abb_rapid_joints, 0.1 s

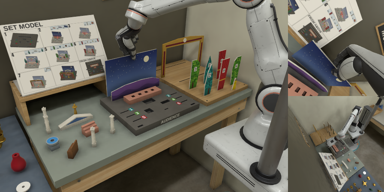R joints -30 18 92 -61 52 29, 695 224 1025, 13 -36 -92, 99 15 8, 0, tips 22 55 176, 34 76 178, 9 76 177, -14 61 79, -31 60 72. Torso joints 456. Base. Camera -344 761 1436, 76 -44 -48, -50 -86 1
MoveAbsJ [-30.2,18.2,92.0,-61.2,52.1,28.6], vmax, fine, tool0;
g_MoveTo 0.0;
Set_thumb [21.8,54.6,175.9];
Set_index [33.7,76.0,177.7];
Set_middle [8.9,75.7,177.4];
Set_ring [-14.1,61.0,79.0];
Set_little [-31.1,59.9,71.7];
Set_torso [456.0];
Set_base [0.0,0.0,0.0];

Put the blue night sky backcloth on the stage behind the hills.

MoveAbsJ [-30.1,18.4,92.4,-61.1,51.5,29.1], vmax, fine, tool0;
Set_thumb [22.7,68.5,171.1];
Set_index [32.3,69.7,175.5];
Set_middle [8.5,68.4,174.5];
Set_ring [-14.5,60.7,79.0];
Set_little [-30.4,59.4,72.3];
Set_base [0.1,-0.1,0.0];
